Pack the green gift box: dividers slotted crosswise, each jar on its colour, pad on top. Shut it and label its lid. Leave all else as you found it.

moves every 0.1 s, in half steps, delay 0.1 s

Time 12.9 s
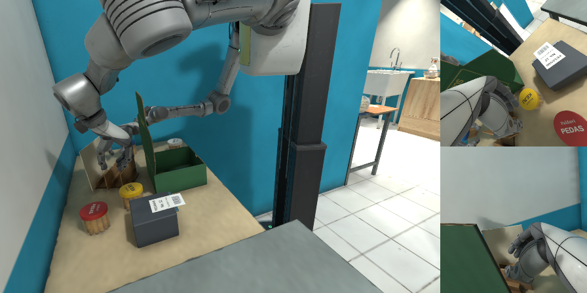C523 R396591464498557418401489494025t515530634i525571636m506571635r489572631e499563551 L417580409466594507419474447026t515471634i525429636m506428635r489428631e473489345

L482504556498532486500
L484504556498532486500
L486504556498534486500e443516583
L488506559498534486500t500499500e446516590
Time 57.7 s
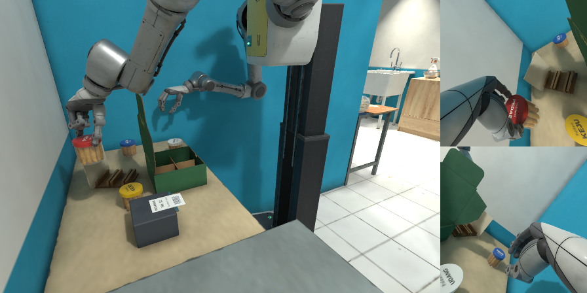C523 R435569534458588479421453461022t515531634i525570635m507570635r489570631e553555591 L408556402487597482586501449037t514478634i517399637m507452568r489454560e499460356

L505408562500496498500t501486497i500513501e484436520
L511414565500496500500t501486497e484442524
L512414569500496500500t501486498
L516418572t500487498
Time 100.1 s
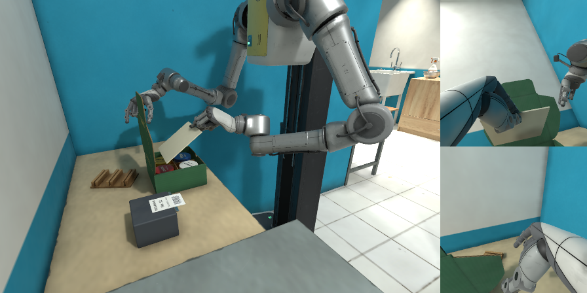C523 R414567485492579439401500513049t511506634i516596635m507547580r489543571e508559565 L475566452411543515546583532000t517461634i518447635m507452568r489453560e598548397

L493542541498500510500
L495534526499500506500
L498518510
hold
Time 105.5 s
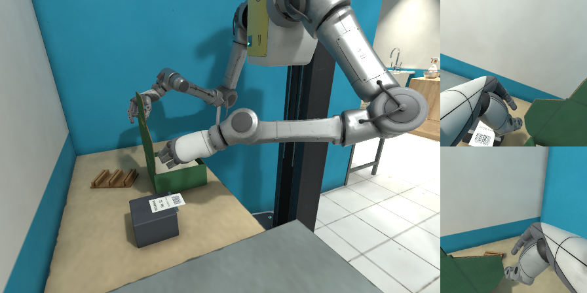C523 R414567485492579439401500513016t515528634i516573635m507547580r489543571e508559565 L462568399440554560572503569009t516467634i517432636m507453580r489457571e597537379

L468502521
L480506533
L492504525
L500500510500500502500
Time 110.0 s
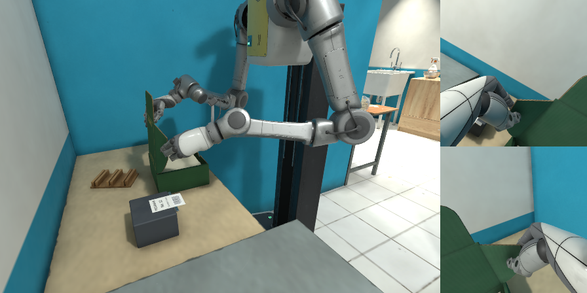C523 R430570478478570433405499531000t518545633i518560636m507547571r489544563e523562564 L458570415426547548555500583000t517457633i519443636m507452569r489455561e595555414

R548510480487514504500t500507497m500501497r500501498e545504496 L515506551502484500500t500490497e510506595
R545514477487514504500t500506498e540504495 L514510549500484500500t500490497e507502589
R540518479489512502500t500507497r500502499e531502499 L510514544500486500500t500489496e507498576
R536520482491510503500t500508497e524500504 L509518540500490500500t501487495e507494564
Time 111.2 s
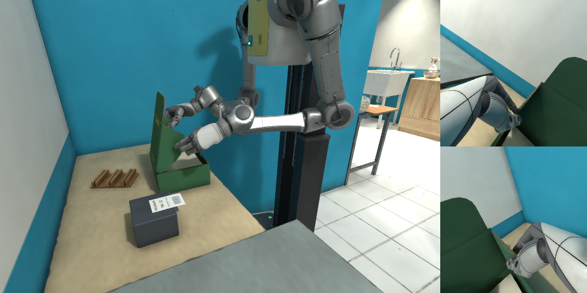C523 R444573474460559430413499549000t517544633i518562636m507548568r489547560e538563564 L464574430418547532536501593000t516462635i517442636m507452567r488453560e600554450

R507512483498500498500t500508497e499500492 L494508511502508498500t502483495e503504462
R512514478498504498500t500508497e500502488 L497510518502514498500t502483494e506504442
R516516476t500509497e495502495 L499514518t502482494e506504456
R514518480t501512496e489500506 L499516518t502481494e504502476
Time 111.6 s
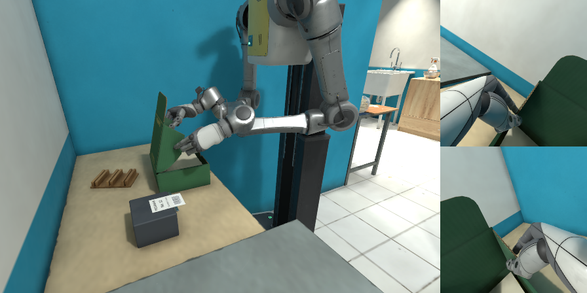C523 R446574473456558432415498553000t517542633i517563636m507548568r489547560e539563562 L464575431419547535540501592002t516464635i517440637m507452567r488453560e601554446

R507514485t501512496e486498508 L495512517t502481494e501502484
R502510486499494496500t501512496e489498504 Lt502481494
Rt501511497 Lt502480494
Rt501511497 Lt502480494
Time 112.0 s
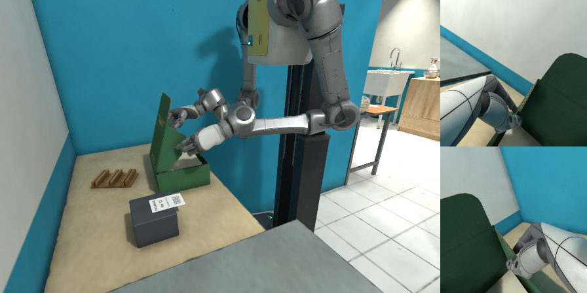C523 R447575472456558432415498553000t517543633i517565637m507548568r489547560e539563563 L465576432419547534540501592003t516465635i517439637m507452567r488453560e602554445

R502510488t501511497 L495508507t502480494
R506514491t501511496e490500512 L498514510t502480493e503502484
R512520492t501511496e486498520 L503520515t502480493e507500485
R516526493t501511496e495498519 L507526516t502480493e509498481
R517528493t501511497 L508530514t502480494e510498477
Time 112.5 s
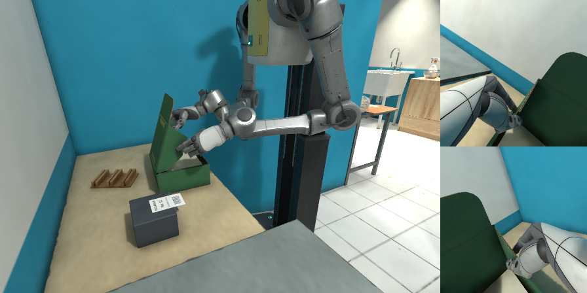C523 R449577473456558432415498553000t517543633i517566637m507548568r489547560e538563565 L466577433419547535540501592003t516465635i517439637m507452567r488453560e603554446

R517530495t501511497 L510532512t502480494e511498473
R515530497t501511497 L510534512t502480494e511498471
R514530500t501512496 L511534508t502480494e509498471
R512528502t501512496 L509532506t502480494e507498483
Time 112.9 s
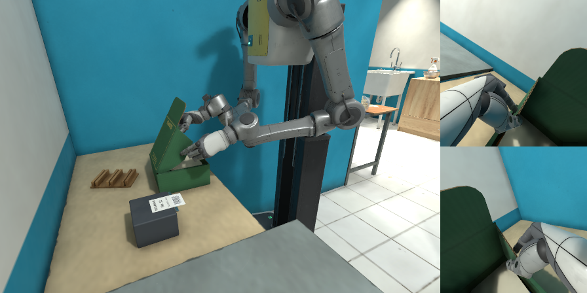C523 R452581474456558432415498553000t517542634i517567637m507548568r489547560e541563567 L469582434419547535540501592004t516465635i517439637m507452567r488453560e605553444

R510526500t501511496 L507530505t502480494e504500489
R508522499t501510497 L505528505t502481494e502500488
R504514499t500510497 Lt502481494e500500486
Rt500510497 Lt502481494
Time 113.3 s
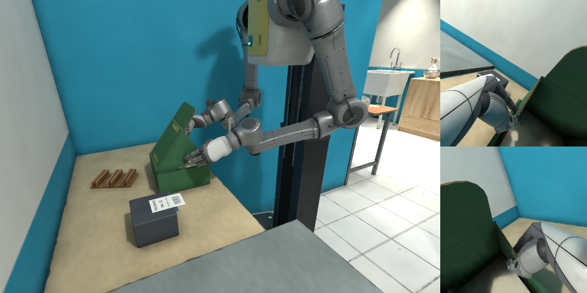C523 R454587475456558432415498553000t517543633i517567637m507548568r489547560e543562569 L471588435419547535540501592002t516463635i517440637m507452567r488453560e607552444

Rt500510497 L497508504t502481494
Rt500510497 Lt502481494
Rt500507498i502483495 Lt502481494
Rt500503500i500494499 Lt502481494
Rt500499500i500501500 Lt502481494
Lt501481494
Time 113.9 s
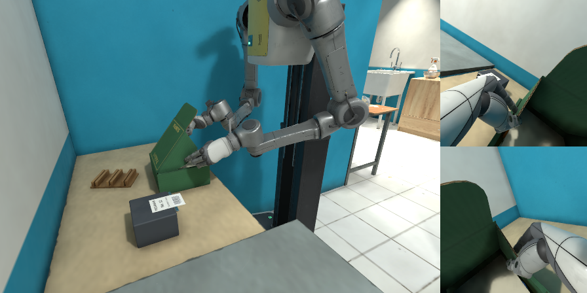C523 R455587475456558431415498552000t517542633i517567637m507548568r489547560e543562570 L472588435419547536541500591002t516463635i517440637m507452567r488453560e607552443

Rt500500499 Lt501482494
Rt500499500i500499500 Lt501482494
Rt500497500i500501499 Lt501482494
Rt499495500i500503498m500500502r500499503 Lt501490497i502510496
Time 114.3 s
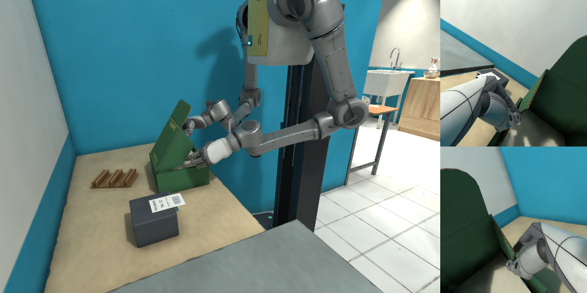C523 R455587475458559431414499551002t517541633i517570638m507548568r489547560e543562570 L471589435420547536541500591000t517457633i518448634m507452567r488453560e607552443

Rt499495501i499500498m500500505r500497506 Lt501489496i502511495m500500501
Rt499496501i499498498m500499504r500497507 Lt501488496i502512495
R504498501i500495498m500497505r500498507 Lt501487496
R523498510t500498500i501494498m500499505 Lt501487496
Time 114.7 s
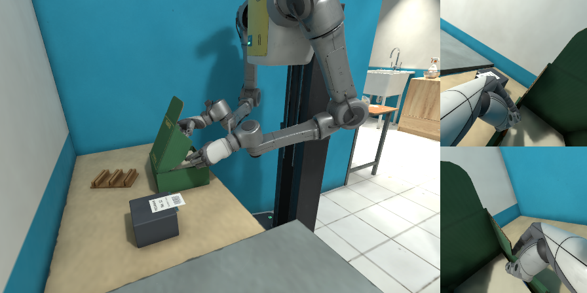C523 R455588475459559431414500551008t516536634i516573636m507548571r489545565e543562570 L471589435420547537542500591000t517458634i518447635m507452568r488453560e607552442

R541494521502500500500r500500503 Lt501488496m500500499
R552478538511502504500t500499500i500497500m500500503 Lt500495498i501506498m500499498r500499498
R550458549521504506500i500500501m499500502r500500501e541488530 Lt500499499i500502499m500500501r500500501
R514442557530504505500m499500502e512494522 Lm500501503r501501503
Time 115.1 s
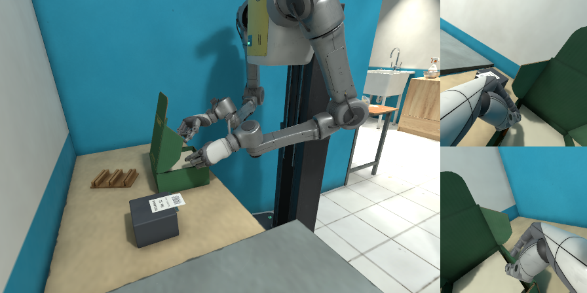C523 R462585480458561433414497551007t516534634i517567634m507546577r489543571e550561574 L471589435420547537542500591000t517458634i518446635m507451567r488453560e607552442

R475432561535504506500m500501502e481500513 Li501502499m500501504r501502504
R446436562538504505500m500501502e454502508 Lm500501504r500502503
R428444561536500502500e434504507 Lr500501502
R420446551536496500500e414504503
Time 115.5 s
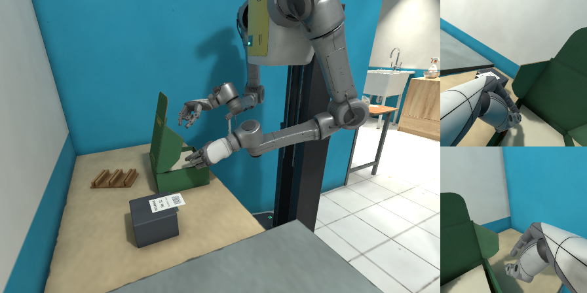C523 R459573493454574451416481551007t516534634i517568635m507547579r489543571e547560578 L471589435420547537542500591000t517459634i519445635m507452571r489455563e607552442

R421442531536492500500e398502492 Lm500500501r500500501
R442434484535488498500e394504459
R470430442531484497500e395506425
R495436416529478497500e408504411
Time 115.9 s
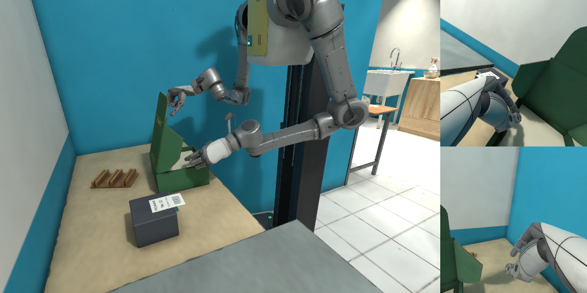C523 R444562501456583467414470541008t516534634i517568635m507547580r489543571e527561575 L471589435420547537542500591000t517459634i519445635m507453573r489455565e607552442

R510442410527474497500e420498411 Li500503499
R519450414525472496500e431490419
R522456419523470496500e439486428
R524460423521468498500e446484436
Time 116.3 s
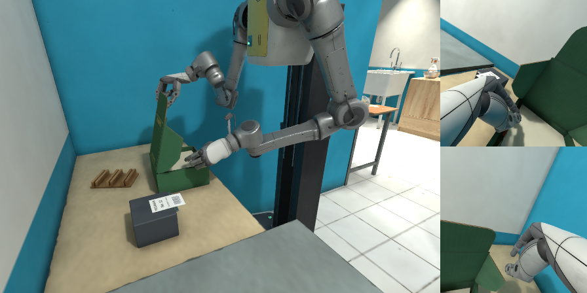C523 R444550483463590479408466518008t516534634i517568635m507547580r489543571e509560557 L471589435420547537542500591000t517459634i519445635m507453573r489455565e607552442

R523464427518468499500e452482441
R525468429516466499500e457480446
R527472430514466498500e462480451
R531484436514468500500e472484463
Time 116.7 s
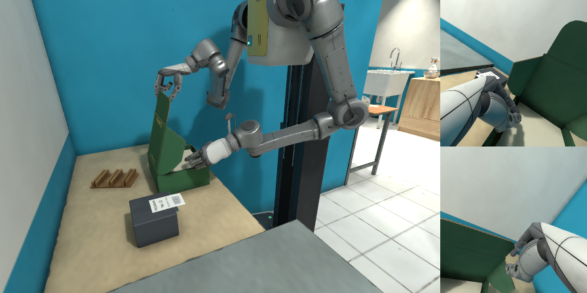C523 R449541465469594486407467487008t516534634i517568635m507547580r489543571e498556543 L471589435420547537542500591000t517459634i518445635m507453573r489455565e607552442

R533500451512472500500i499499500e483490479
R531518475506482499500
R523530496502492500500
R513520506 L502498502
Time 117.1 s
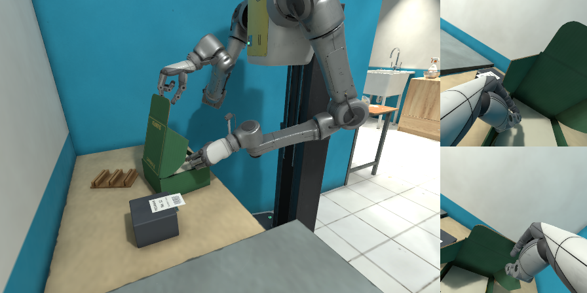C523 R456541454471595489411469466008t516534634i516568635m507547580r489543571e494554537 L471589435420547537542500591000t517459634i518445635m507453573r489455565e607552442

R505506505
hold
hold
R498492486498488500500t500497500i500503500
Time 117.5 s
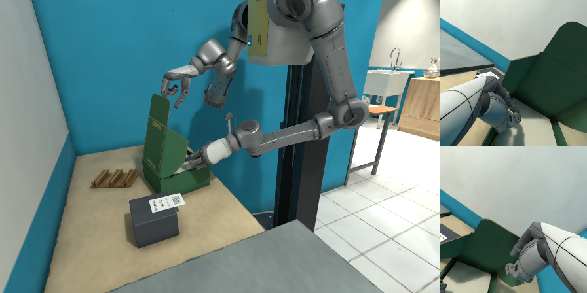C523 R457544454471595489412469465007t516534634i516568635m507547580r489543571e496555540 L471589435420547537542500591000t517459634i518445635m507453573r489455565e607552442

R499488473498476500500t499494500i500506500
R501494474500474500500t499491500i500509500
R503504482500478500500t498490500i499511500
R507516495500486500500t498489500i499511500
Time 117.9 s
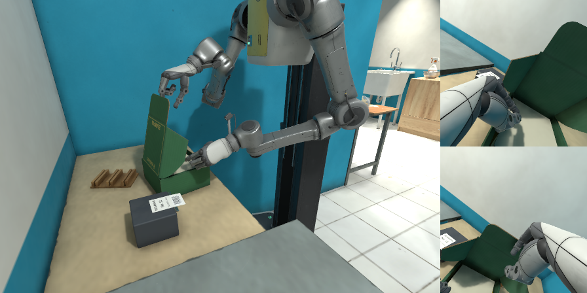C523 R457543449473595485417469453016t515528634i517573635m507547580r489543571e493554540 L471589435420547537542500591000t517459634i518445635m507453573r489455565e607552442

R513522506t498489500i500511500e504504523
R511516508t499492500i500508500 Lt500497499
Rt499495500
hold
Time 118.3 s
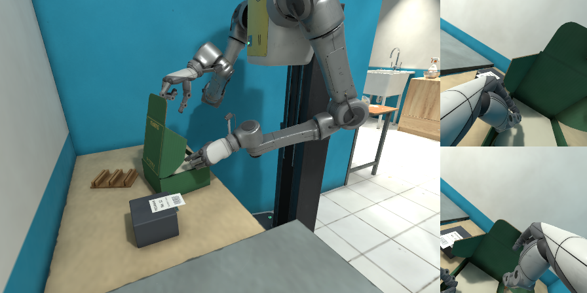C523 R458546449474595484420469448034t513516634i516586635m507547580r489543571e493554544 L471589435420547537542500591000t517459634i518445635m507453573r489455565e607552442

hold
R515498519t500504500i500498500 L518486501
R530498540498502498500t501507500i500495500 L535470498496500499500t500501500i500498500m500500502r500500502
R532494560495508491500t501510500i500491500 L543460487485502495500t498509500i498488501m500500505r500501504e538480456
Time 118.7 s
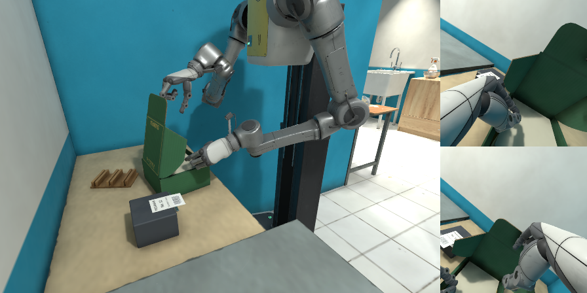C523 R459547451474595484420469448038t513514634i516588635m507547580r489543571e494555545 L472588435420547537542499591000t517458634i518445635m507453573r489455565e608551442

R522496573493514481500t501509500i500490500 L543460477475504492500t498513501i498482501m500500506r500501505e536480431
R501508575492520474500t501508500 L545464475470504489500i498484500r500501504e536474443
R485524576491522472500t500501500i500495500 L547470476468504488500t499506500e539470462
R489540575489522472500t500502500i500496500 L542470469468504488500e533472463
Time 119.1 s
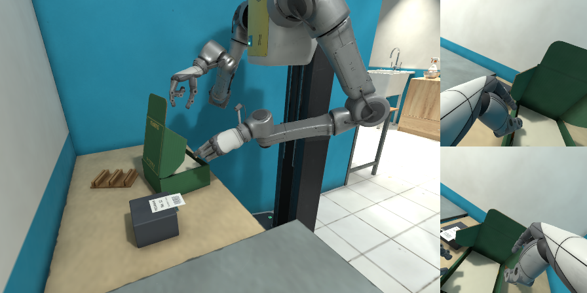C523 R464546463482597481414475456023t514524634i516579635m507547580r489543571e502558554 L481581431423556532544510589010t515468634i517432636m507453579r489456570e617546431

R495550572489522472500 L531470461466504486500i500499500e520480455
R487554565491522472500t501508499i501493499m500500498r500500498 L513472451466504486500e501492445
R470554558491522472500t500501500i500499500m500500501r500500501 L491476448468504488500e479504444
R447550548489522470500m500500501r500500501 L467486460471504489500e458520452
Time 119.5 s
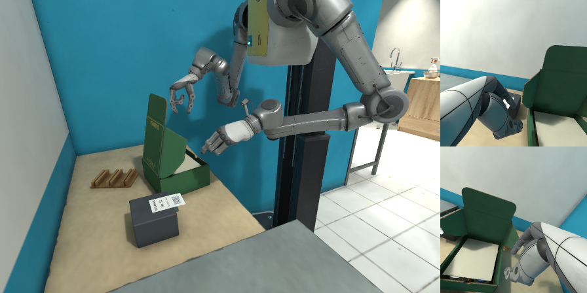C523 R462557480502596473404495474016t515528634i517573635m507547579r489543571e513560566 L489575421432571516549529582016t515472634i516426635m507453580r489457571e621542421

R431544537489520470500 L449492477477502492500e443532468
R418538526489520472500t500499500 L448496493487500496500
R418532514490520474500 L459500503
R433522490495514485500 L479500504
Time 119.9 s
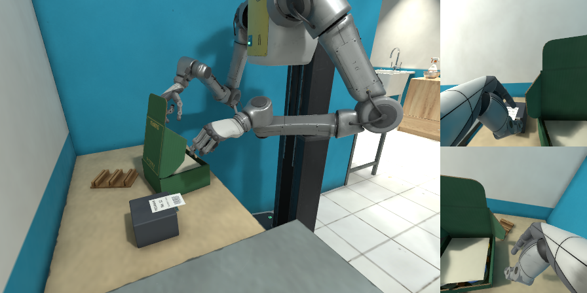C523 R448568488520591463402517489017t515527634i517574635m507547580r489543572e513559569 L480573415436577505553539575016t515472634i516426635m507453580r489457571e611547413

R451512467499506496500 L498498502500500500500
R471506456
R485502457
R494500475
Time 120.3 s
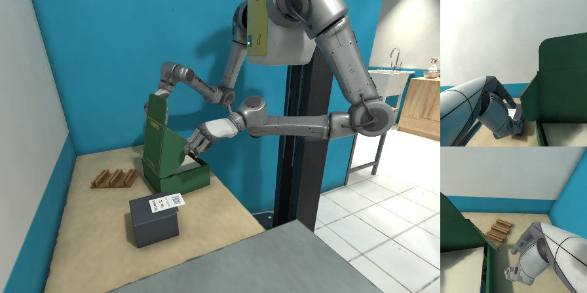C523 R436572482525588460403525494017t515527634i517574635m507547580r489543572e505558562 L477573415437577505553539575016t515472634i516426635m507453580r489457571e608549414

hold
hold
hold
R500498490e490496500 L487500504
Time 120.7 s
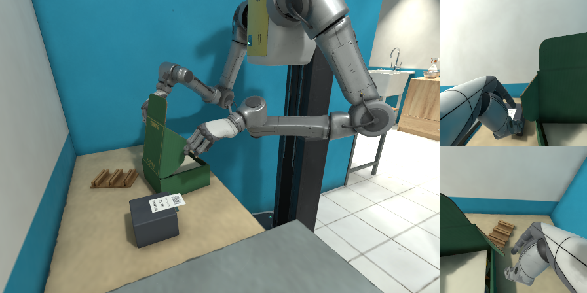C523 R435572479524588460403524494017t515527634i517574635m507547580r489543572e503558559 L477573415437577505553539575016t515472634i516426635m507453580r489457571e608549414

R496500477e473490501 L473500505
R493502472e467488504 L466500506
R491500472e472490495 L466500506
R494500475 L471500505
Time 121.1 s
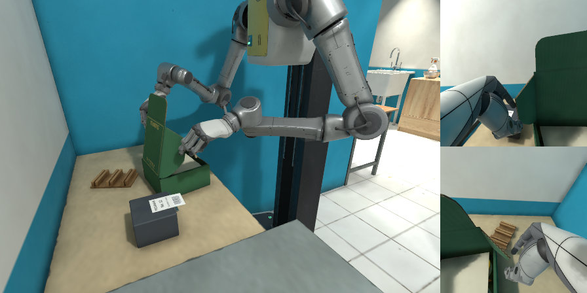C523 R434572476524588460403524494017t515527634i517574635m507547580r489543572e499556559 L473574416437577505553539575016t515472634i516426635m507453580r489457571e603552414

R496498477 L475500506
R500498486 L485500503
hold
hold
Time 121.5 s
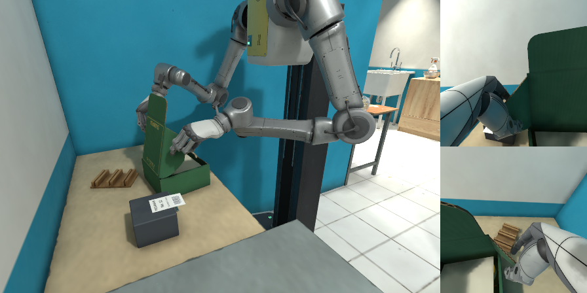C523 R432572470524588460403524494017t515527634i517574635m507547580r489543572e496556556 L466574417437577505553539575016t515472634i516426635m507453580r489457571e597555414

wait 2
Rt500502500i499499500 Lt500499500i500501500
Rt501505500i500495500 Lt501496500i500505500
Ri500495500
Rt501504500i500495500 Lt501496500i500505500
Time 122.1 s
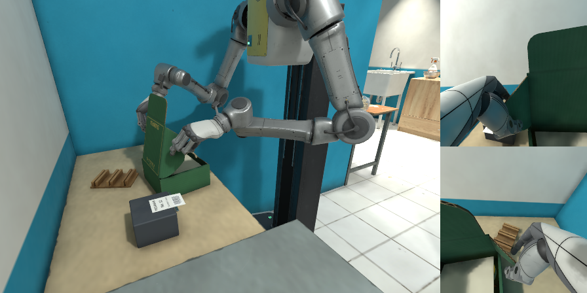C523 R432572470524588460403524494014t515529634i516573636m507547580r489543572e496556556 L466574416437577505553539575014t515471634i517428635m507453580r489457571e597555414

Rt500504500i500495500 Li500505500
Ri500495500 Lt500497500i500505500
Rt501504500i501494500 Li500505500
Rt501504500i501494500 Lt501497500i501505500
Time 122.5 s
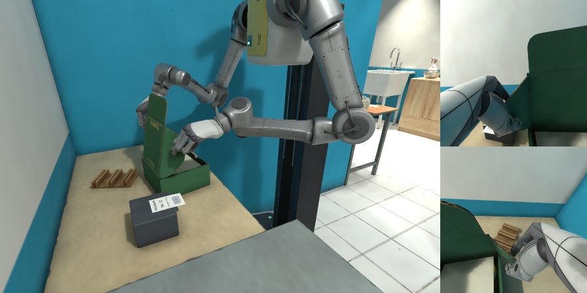C523 R433572470524588460403524494007t516534634i517567636m507547580r489543572e496556556 L466574416437577505553539575008t516467634i517434636m507453580r489457571e597555414

Rt501504500i501494500 Lt501497500i501505500
Rt500503499i500496498 Lt501497500i501505500
Rt501510496i502488495m500500498r500500497 Lt500497501i500505500
Rt501518493i503481491m500500496 Lt500497501i500503500
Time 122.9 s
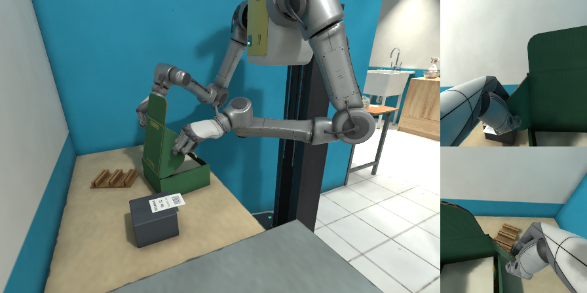C523 R432572470524588460403523495001t516537634i517562636m507547580r489543572e496556556 L466574416437577505553539575000t516463634i518440636m507453580r489457571e597555414

R502498500t501518493i504479491r500500497 Lt501496500i500500499
Rt500513495m500500497r500500497 Lt500496498i501506498
Rt500512496m500500497r500500497 Lt501489496i503515495m500500498r500500498
Rt500512496m500500497r500500497 Lt502482493i504522491m500500496r500500497
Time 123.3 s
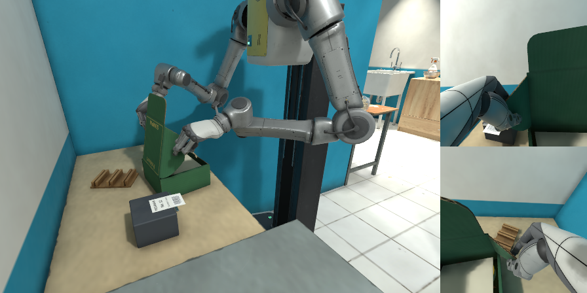C523 R432572470523589460403523495000t518543632i519561635m507547576r489543568e497556556 L466574416437577505553539575000t517460635i517441636m507453580r489457571e597555414

R504498501498500498500t500512496m500500497r500501497 L502498502t502479492i504523490r500500497
R510500500495510495500t500512496m500500497r500501497e503500507 L503498509504492503500t502479492m500500497r500500497
R516502499491520494500t500511496m500500497r500501497e506502513 L503500515507484505500t502479492m500500497r500500497
R521502498489526494500t500511496m500500497r500501497e510504514 L502502521509480508500t502480492m500500497r500500497e493514554
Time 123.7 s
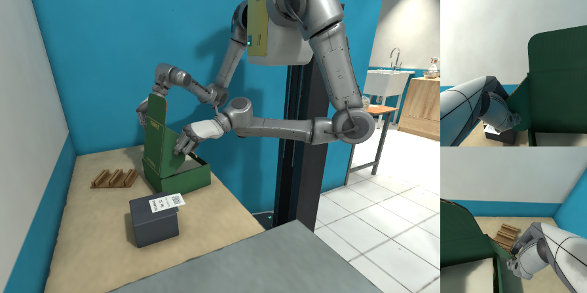C523 R433572470522588458403524499000t518543632i520561635m507547572r489544564e497556557 L466574416436577504551538577000t517460634i518444636m507453576r489457567e597555417

R525504496487530492500t500511496m500501497e515506507 L502502523509478508500t502480492m500500497r500499497e485512540
R526504492485532491500t500511496r500501499e523508498 L500502522509478508500t502480492m500500497r500499497e479510525
R524502488485532491500t500511496m500501498r500501499e516506501 L498502522511478508500t502480492m500500497r500499497e475510514
R527504484485534491500t500511496e505502505 L496502524511478508500t502480492m500500497e470512511
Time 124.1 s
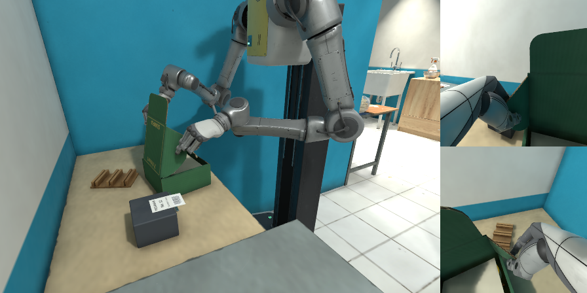C523 R436573469514584447406528519000t518543632i520561635m507548568r489545561e501557558 L467575420432573498535535587000t517459634i518443636m507453572r489456563e595557425

R525504484485532491500t500511496e511504496 L494502523509480508500t501480492m500499497r500499498e466512510
R523502484487528492500t501511496e512506490 L492500521509480506500t501480493e464512506
R520502479487522494500t501511497e503502494 L492500521509482506500t502481493r500498499e463512504
R516500478490510496500t501510497e494498501 L491500519505490505500t502481493e470508499
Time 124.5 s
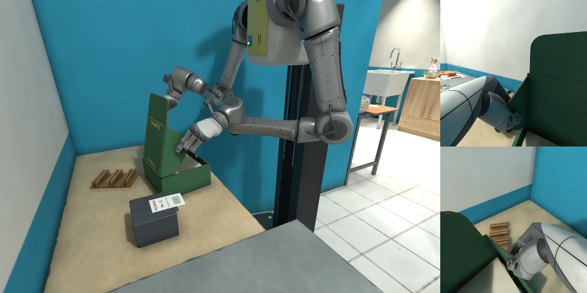C523 R440574467504580440414533538000t518543632i520562635m507548567r489546560e503558557 L466575423429570492520531593000t517459634i518442636m507452568r489455561e589559428

R513500482e489496504 L491500517504496503500t502481493e477506494
R510498488494496497500e491496506 Lt502481493e485504493
R508498491 Lt501482493
L497500508t501482493
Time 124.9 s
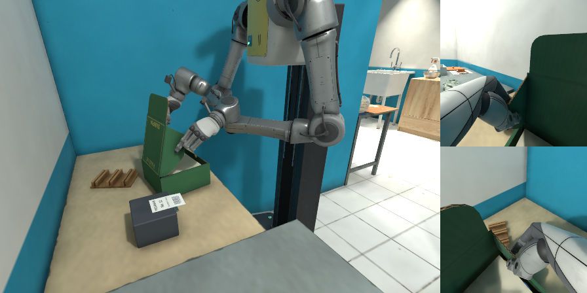C523 R442574464498578438418534546000t517543632i519564636m507548567r489546560e501558557 L465575426428568488510528595000t517459634i517441636m507451568r489453560e585561427

Lt501482493
L497500508t501482493
R510502492492494501500 L498504512500502502500t501482493e494500491
R516506493489492504500 L499508516499502504500t501483493e491500484
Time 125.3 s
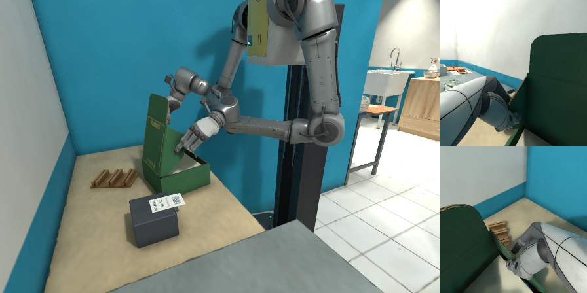C523 R442574464498578438418535546000t517543632i519564636m507548567r489546560e501558557 L465575426428569488510528595000t517458634i517441636m507451568r489453560e585561427

R519512495487492506500 L503510517497502506500t501483493i505526489e492500478
R519514497486492508500 L505512517497504508500t501483493e494500475
R521516498486492510500 L505516517496504510500t501483493e499498482
R520520500484494511500 L505518515496504511500t501483494
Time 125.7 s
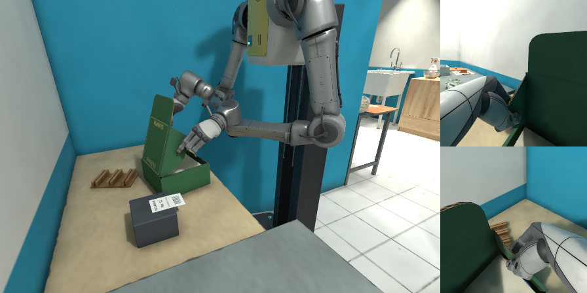C523 R444576464494576435416531544000t517542632i519565636m507548567r489546560e506559561 L467577428426565484507531595000t517458634i517440637m507451568r489453560e584561424

R520522501484494511500 L507520516496502511500t500483494
R520524501484492511500 L507522516496502510500t500483494
R518524503483492513500i502475490 L506522513498502512500t500483493
R518526503483492513500 L506522513498500512500t500483493
